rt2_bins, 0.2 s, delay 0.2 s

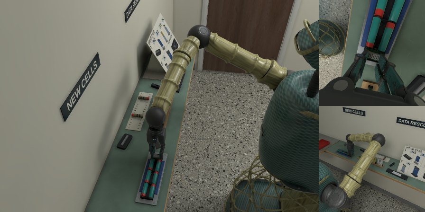R 688 160 887, -1 1 -100, 100 -3 -1, 29. Base. Camera 512 1038 1981, 13 -73 -67, -99 -16 -2

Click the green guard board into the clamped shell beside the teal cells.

0 128 128 126 128 128 129 215 128 128 128
